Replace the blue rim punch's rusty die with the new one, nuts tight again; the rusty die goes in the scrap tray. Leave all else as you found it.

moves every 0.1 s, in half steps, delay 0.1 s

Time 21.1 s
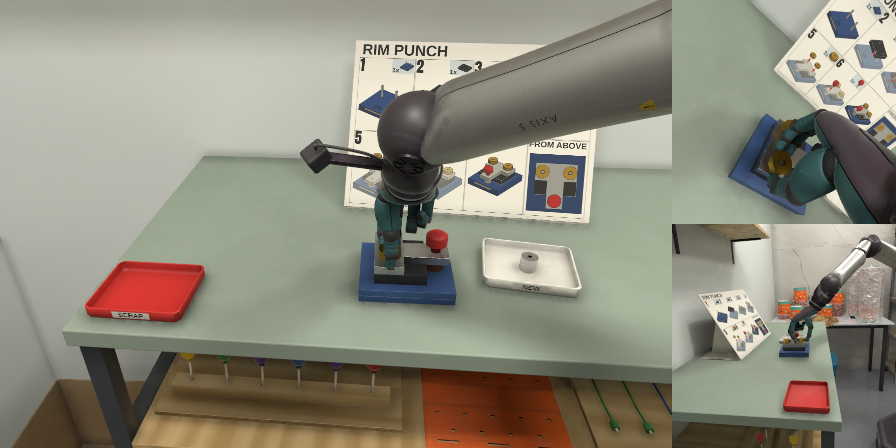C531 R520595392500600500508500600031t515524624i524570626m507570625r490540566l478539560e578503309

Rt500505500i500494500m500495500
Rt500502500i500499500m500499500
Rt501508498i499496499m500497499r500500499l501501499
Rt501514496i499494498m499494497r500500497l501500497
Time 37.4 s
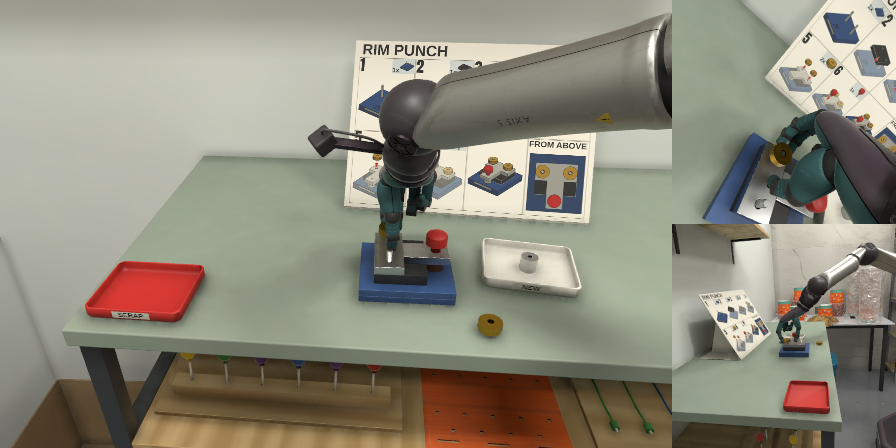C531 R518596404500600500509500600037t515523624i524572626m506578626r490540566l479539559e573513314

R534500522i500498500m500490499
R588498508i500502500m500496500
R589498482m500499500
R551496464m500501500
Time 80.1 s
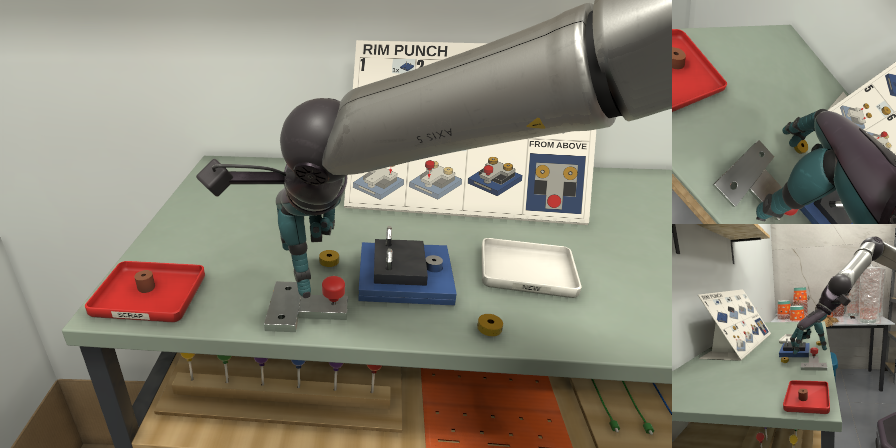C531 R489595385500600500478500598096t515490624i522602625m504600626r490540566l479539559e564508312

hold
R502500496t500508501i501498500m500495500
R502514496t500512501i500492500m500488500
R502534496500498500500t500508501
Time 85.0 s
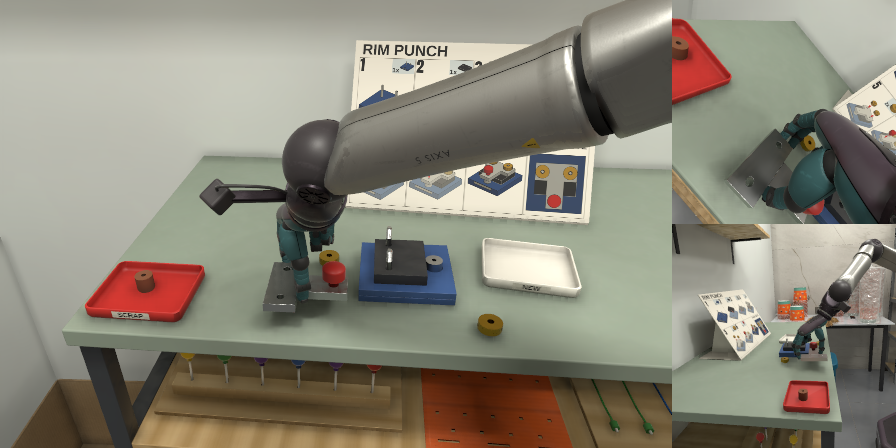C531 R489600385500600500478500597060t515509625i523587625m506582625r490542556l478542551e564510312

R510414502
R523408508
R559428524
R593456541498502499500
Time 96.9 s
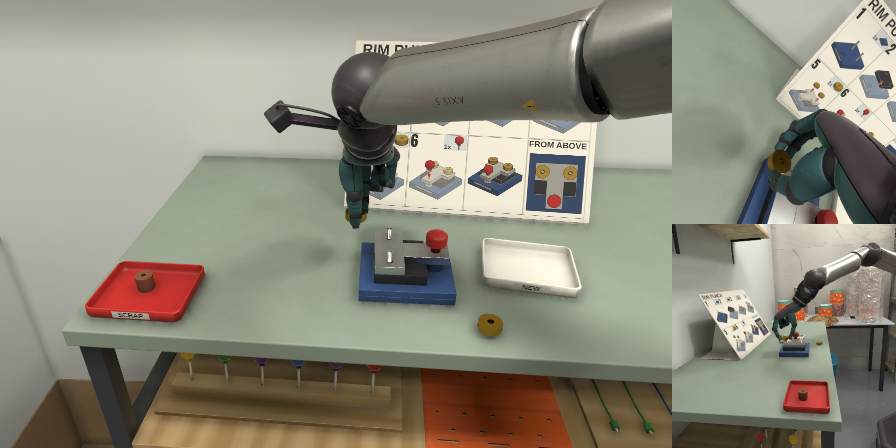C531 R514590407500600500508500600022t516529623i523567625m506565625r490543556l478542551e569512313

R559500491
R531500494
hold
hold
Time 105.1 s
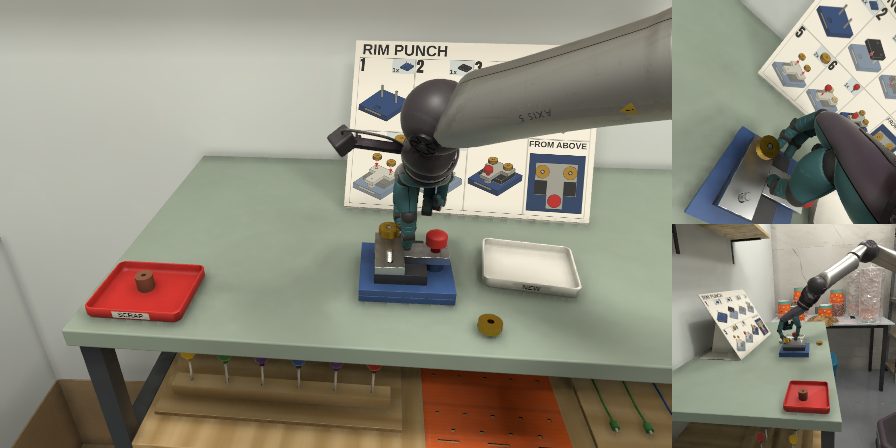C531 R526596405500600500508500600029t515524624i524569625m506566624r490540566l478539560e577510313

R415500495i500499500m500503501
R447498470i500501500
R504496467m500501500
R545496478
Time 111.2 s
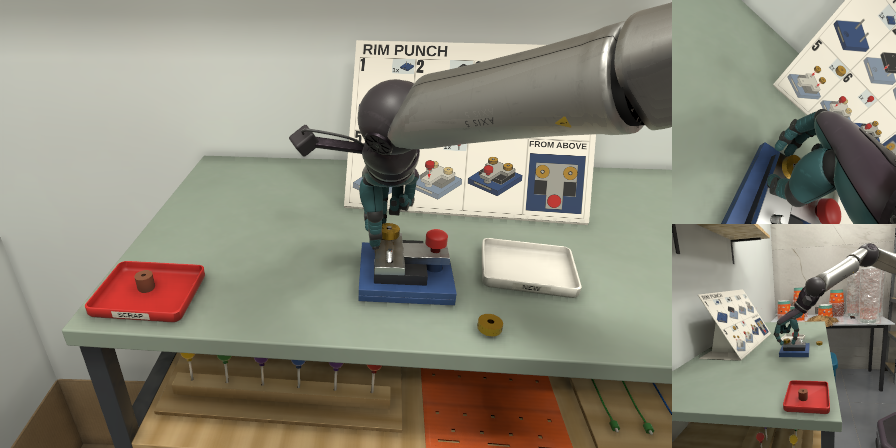C531 R515596404500600500508500600032t515524624i523569625m506573626r490540566l478539560e570511313

R570498485m500494498e548476490
R579500489m499489497
R565500502m499486497
R535502520i498490499m499489497
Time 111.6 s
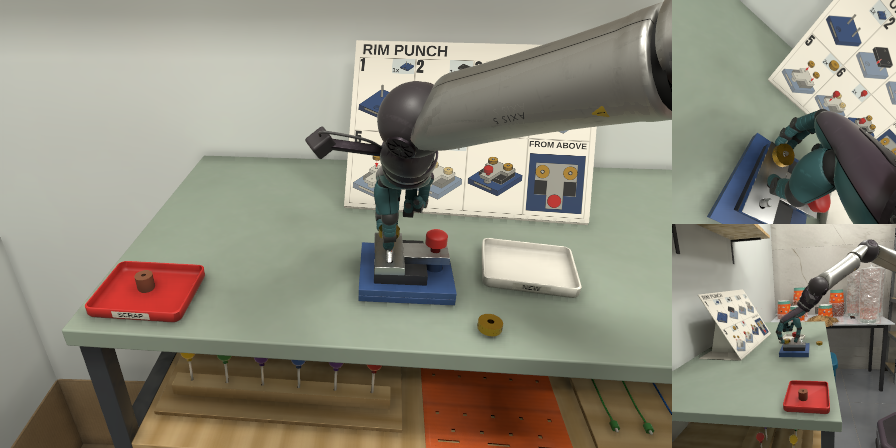C531 R524596403500600501508499600037t515524624i525580626m506572625r490540566l478539560e577508312

R470500528i498489498m500499500
R418500523i500495499m500503501
R415500493i501500500
R448498469i500501501
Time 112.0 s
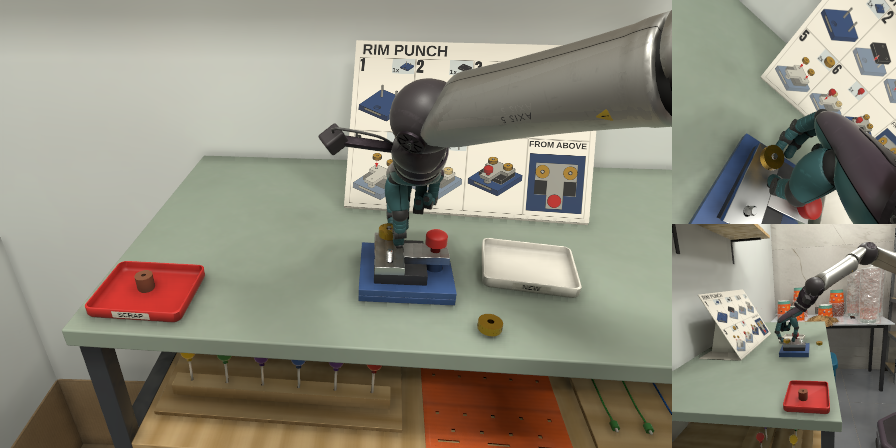C531 R519596407500600500508500600029t515524624i523568625m506569625r490540566l478539560e571513314

R504496467
R545496478i500501500
R568500484m500493498
R579500489m498489498
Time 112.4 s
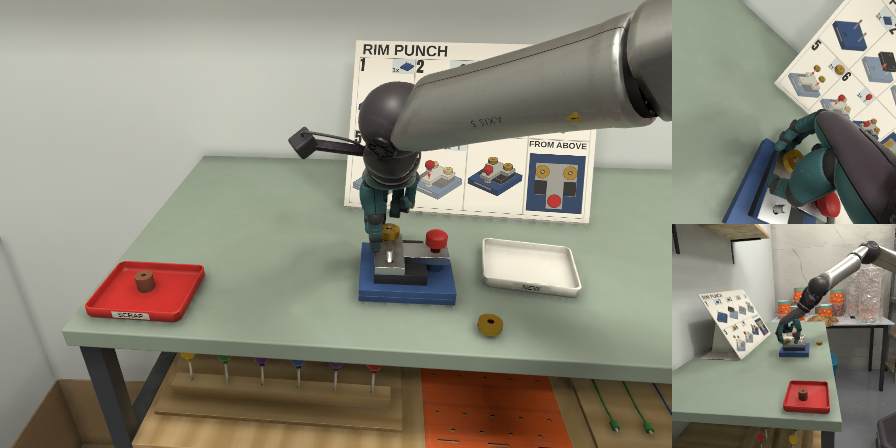C531 R517596403500600501508499600036t515524624i524569625m508580627r490540566l478539560e574510313

R565500502m498485497
R542502519i496492499m498485496
R497500523i496487499m500496499
R463500519m500503501
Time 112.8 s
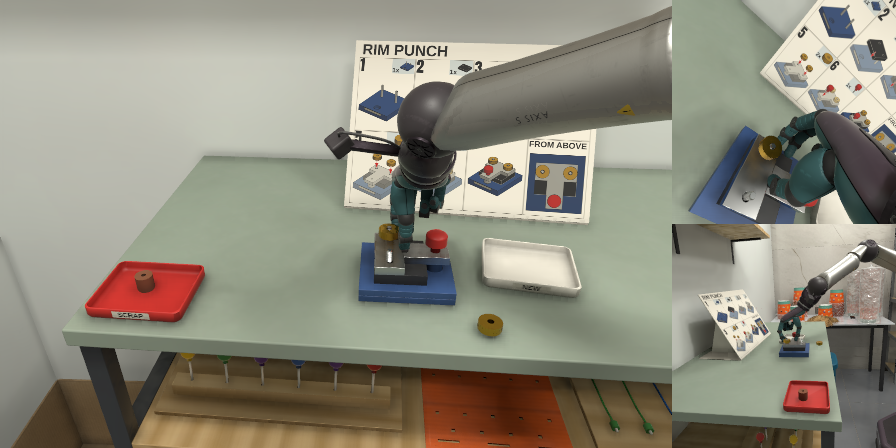C531 R527596404500600500508500600030t515524624i524571625m506566624r490540566l478539560e578510312

R460498506i500499500
Ri501501500
R493498497
Ri501501500m500501500
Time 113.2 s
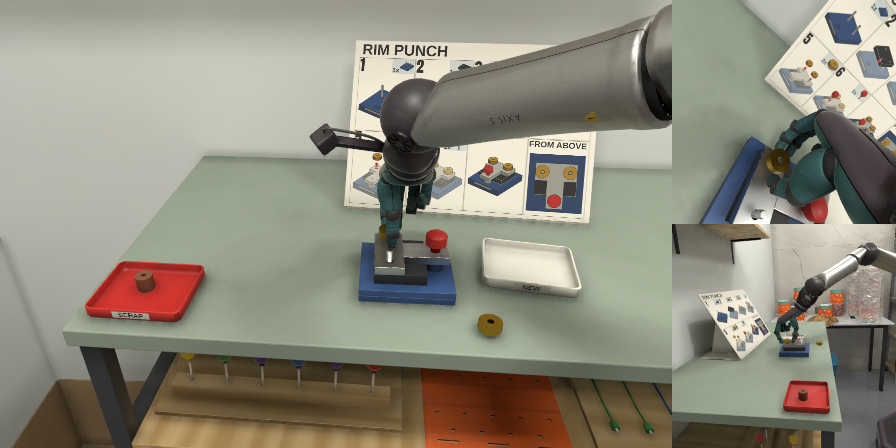C531 R521596406500600500508500600030t515524624i523569626m506569625r490540566l478539560e574512313

hold
hold
Rt500504500i500494500m500495500
hold
Rt500504500i500494500m500495500
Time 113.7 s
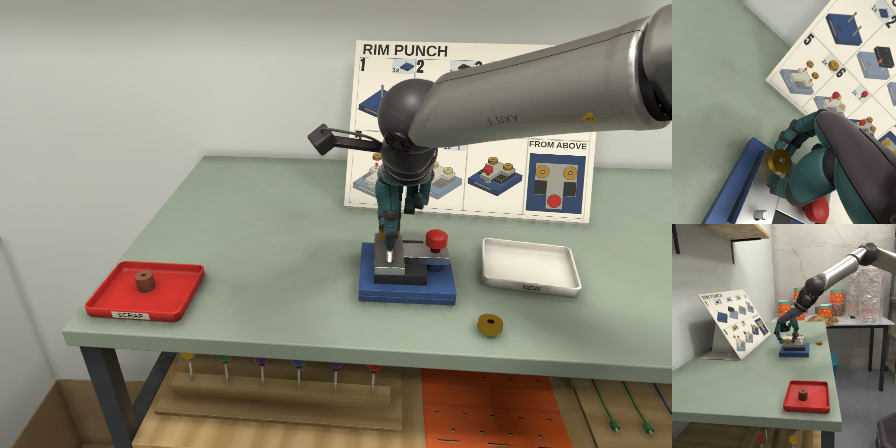C531 R521596406500600500508500600026t515526624i524567626m506567626r490540566l478539560e574512314

Rt500504500i499500499m500500499
Rt500504499i499496499m500498499r500500499l501500499
Rt501509498i499493498m500495498r500500497l501500497
Rt501513497i499490498m500492498
Rt501512497r500500497l501500497
Rt501513497i498490498r500500497l501500497
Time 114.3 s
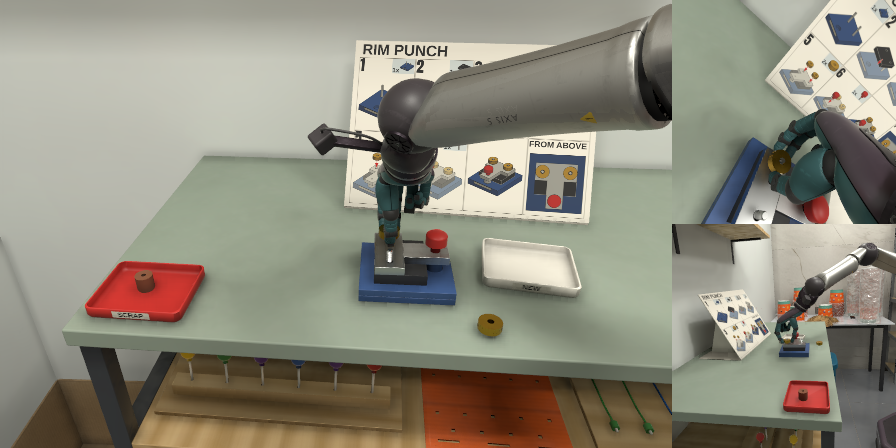C531 R521596406500600500508500600023t515528624i524566626m506566625r490540564l479539557e574512314

Rr500500497
Rr500500497l500500498
Rr500500497l500500498
hold
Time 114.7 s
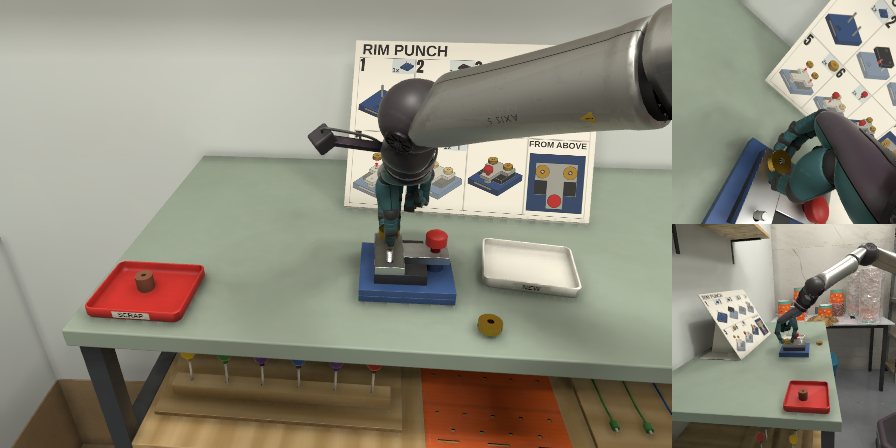C531 R521596406500600500508500600023t515528624i524566626m506565625r490540560l479539554e574512314

Rr500501497l500501498
hold
hold
R502498496500516500500r499501499l500501499
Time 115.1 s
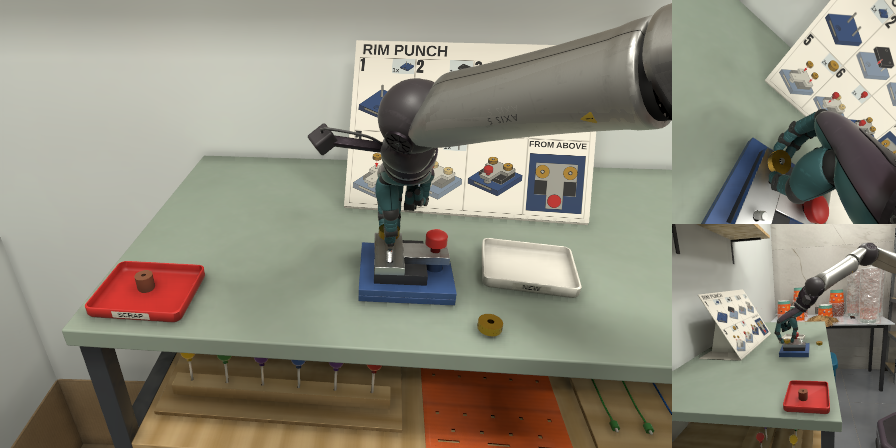C531 R521596406500600500508500600023t515528624i524566626m506565625r491541557l479540552e574512314

R502498496500534500500
R502500496500556500500
R502500496500568500500t503513496r500502499l500501500
R502498496500568500500
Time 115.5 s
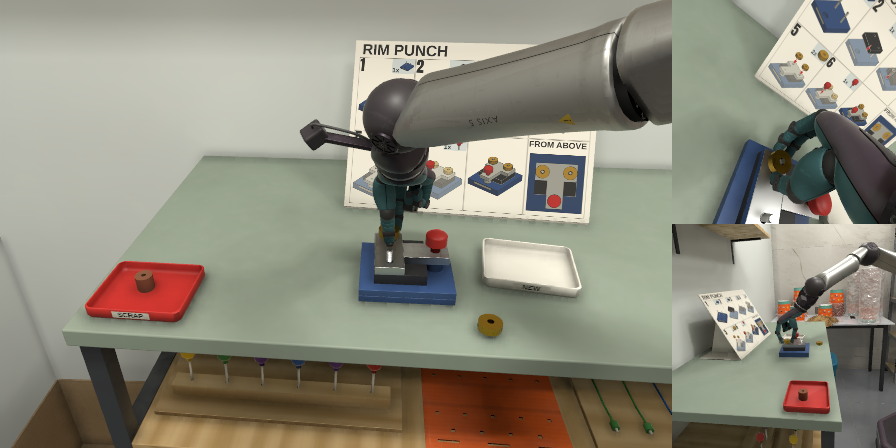C531 R521596406500600500532500595022t512528624i524565626m506566625r490542556l478541551e567513314

R502498496500560500500
R502498496500542500500
Rt507513497i498492497m499493497
hold
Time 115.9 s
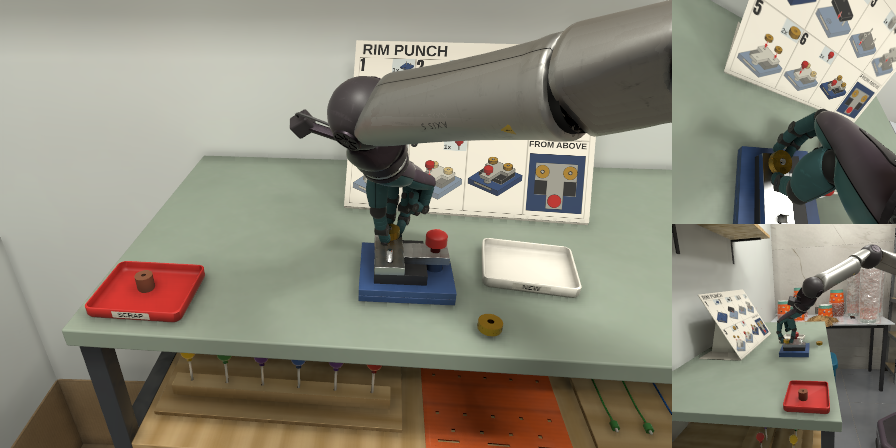C531 R521596406499600500556500583022t511529624i524565626m506566625r490543556l478542551e559517314

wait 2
Rt506509498i499494498m500494498
Rt502503500i499498500m500498500
Rt500499500i500501500m500501500
Rt500497500i500503500m500503500
Rt500495500i500504500m500505500
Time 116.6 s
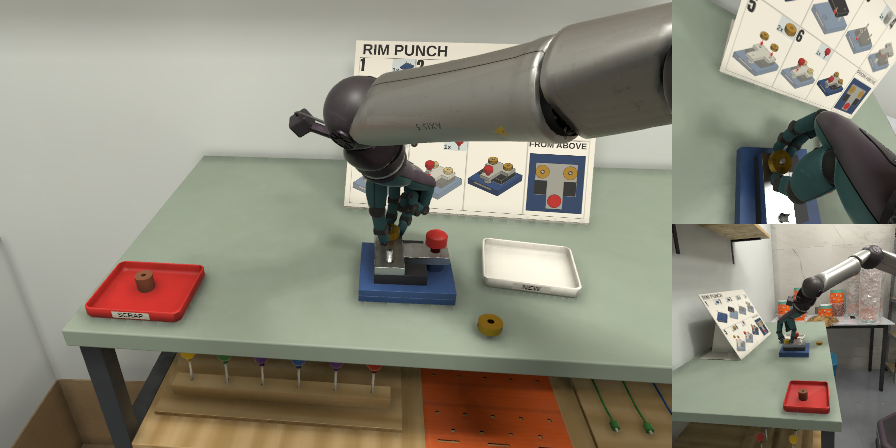C531 R521596406500600500557500582025t512527624i525567626m506567625r490543556l478542551e559517314

Rt502490500i499509499m500509500r500498504l501498502
Rt502493500r500499503l500499503
Ri499505500m501507500r500498507l501498506
Rt501499500i499501500m501501500r500500504
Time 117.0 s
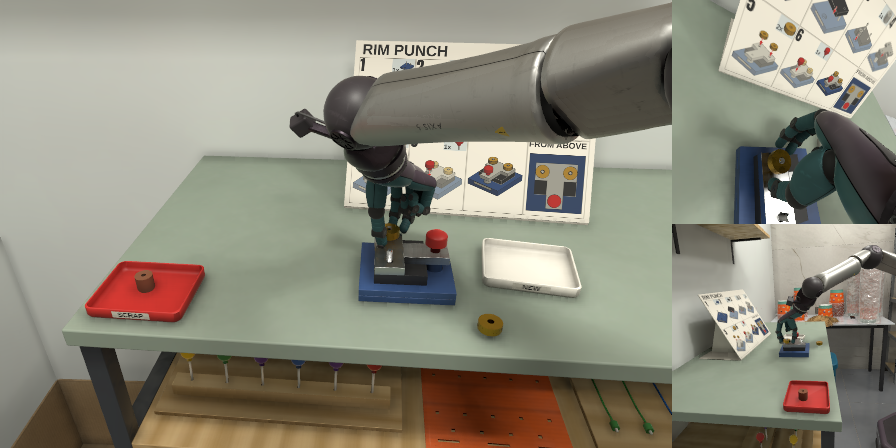C531 R521596406500600500557500582042t513519624i524575625m506576625r490542559l478541553e559517314

Rr500500504l500500503
R501494498t501500501i500499500m500498500r500500502l500500502
R503470499r500500502l500500502
R505444493500498500500
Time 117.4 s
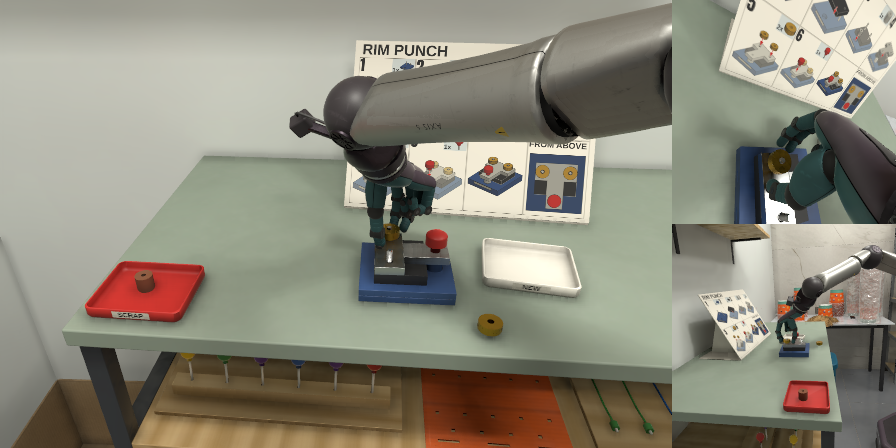C531 R521596406500600500557500582042t514518624i524575625m507576625r490541564l478540558e559517314

R523428473500490500500r500499501
R544430445500480500500r500499501e567402466
R569450417500466500500
R586472394500458500500r500500501
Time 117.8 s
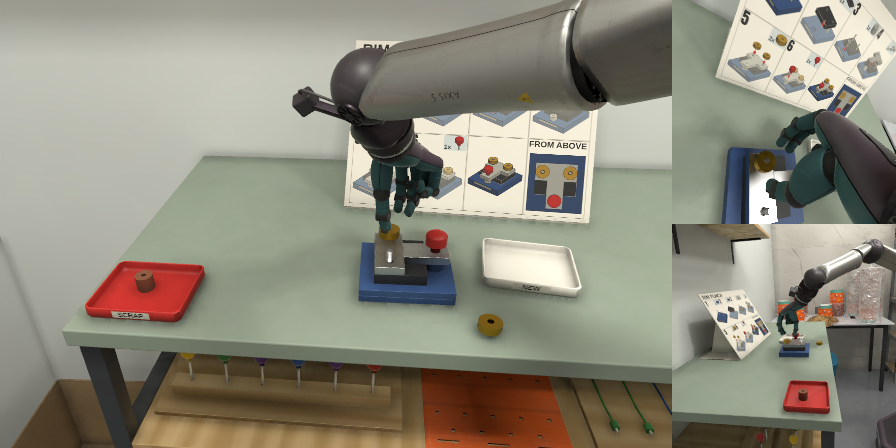C531 R524586402500600500551500586041t515519625i524575625m507575625r490540565l479540559e568503309

R597490379500452500500
R600498371500450500500
R598506372498450499500
R593516379498452499500
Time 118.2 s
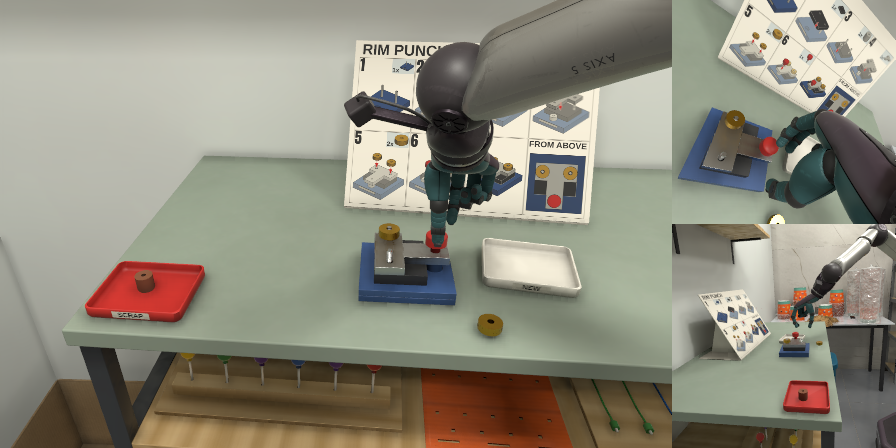C531 R539584384500600501528499596041t515519625i524575625m506575625r490540566l479540559e587486296

R568542410497464501500
R540566443497478501500
R517576472
R507570490
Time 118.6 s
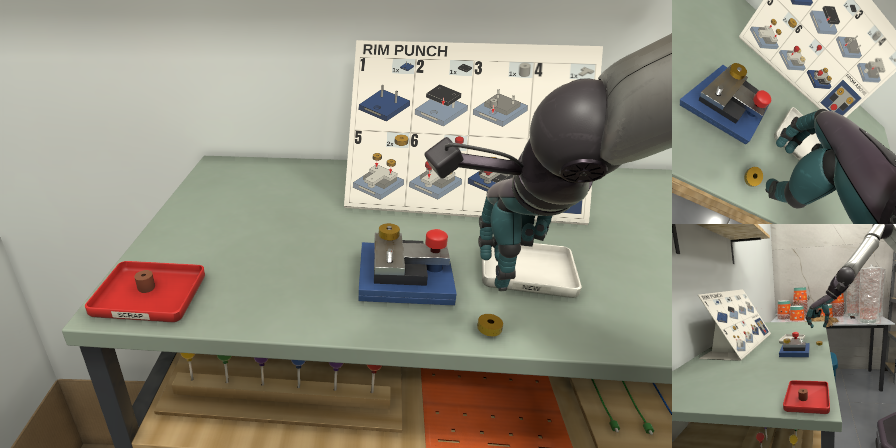C531 R550591370500600500509500600041t515519625i524575625m506575625r490540566l479540559e594483291

R502546495
R502524496
hold
hold
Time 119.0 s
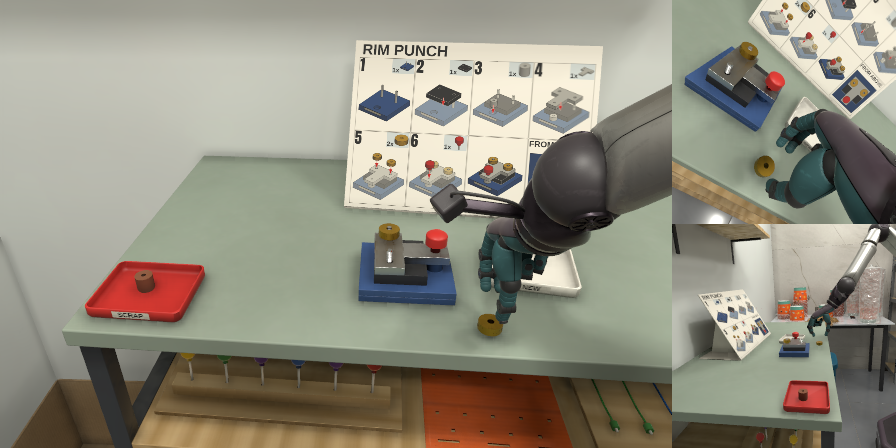C531 R550598370500600500508500600041t515519625i524575625m506575625r490540566l479540559e594486294

hold
R502520501t500497500i500503500m500503500
R501542503
R499556502i500502500m500502500
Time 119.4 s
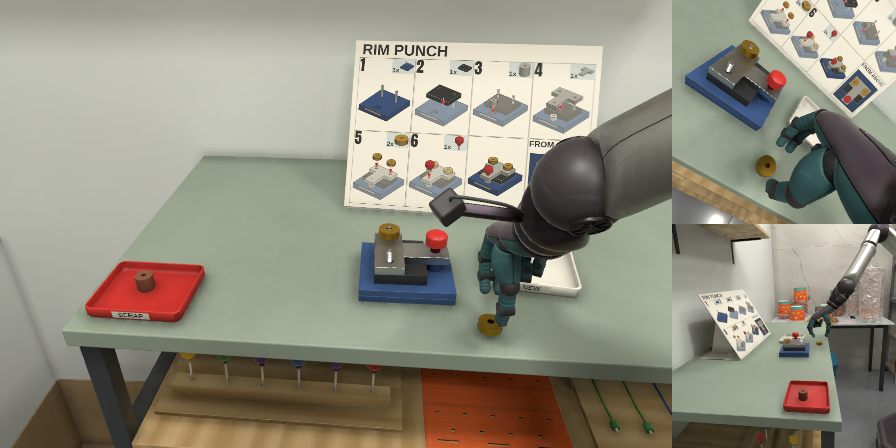C531 R550601370500600500508500600045t514517625i524577625m507577625r490540566l479540559e594487296

R500554500
R501536498
R501520498
hold
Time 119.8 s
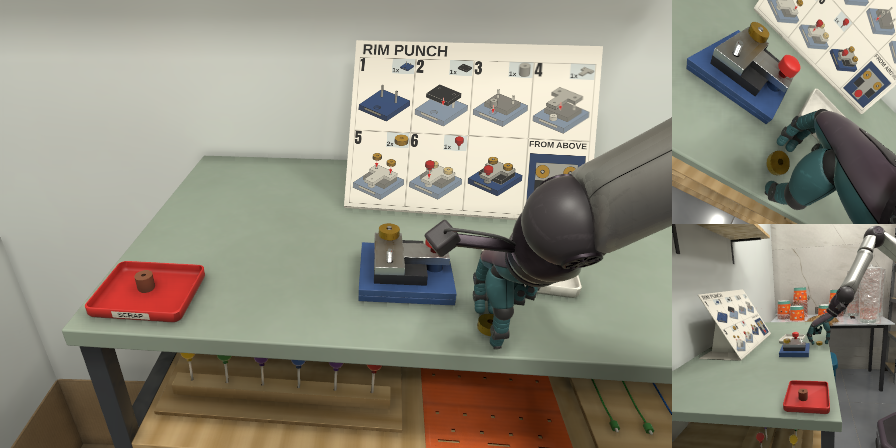C531 R550608370500600500508500600047t514516625i524578625m507578625r490540566l479540559e593492299

hold
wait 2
Rt501507500i500495500m500495500
hold
Ri500495500m500495500
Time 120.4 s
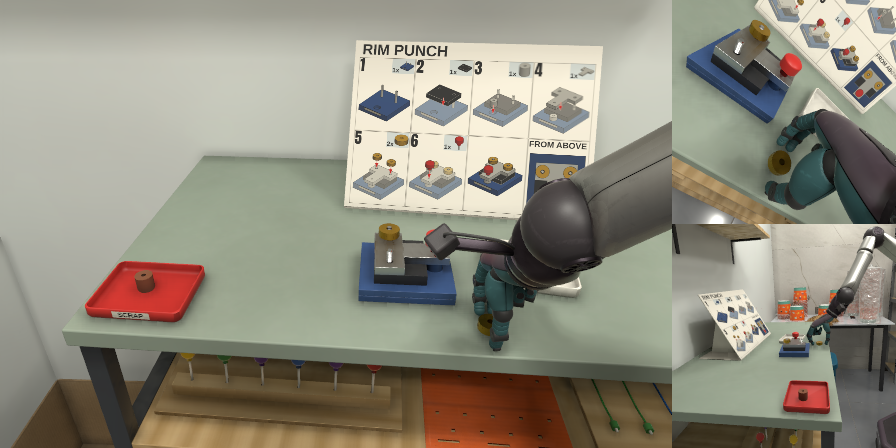C531 R550609370500600500508500600042t515519625i524575625m507575625r490540566l479540559e593492300

Rt500506499i500495500m500495500
Rt500505499i500495500m500495500
Rt500505500i500495500m500495500
Rt500503500i500495500m500495500
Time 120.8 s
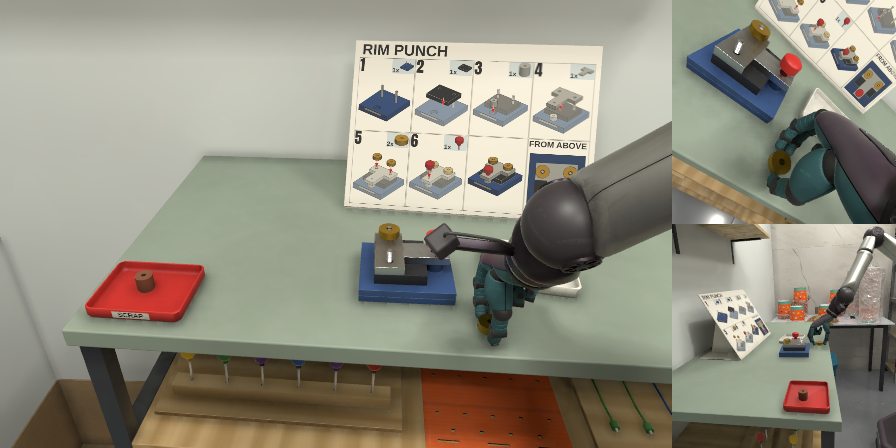C531 R550609370500600500508500600029t515525624i524569625m506569625r490540566l479540559e593492300

Rt500503500i500495500m500495500
Rt500499500i499500500m500497500
Rt500506499i499498499m500498499r500500499
R502496496t501513497i499496499m500496498r500500497l500500498
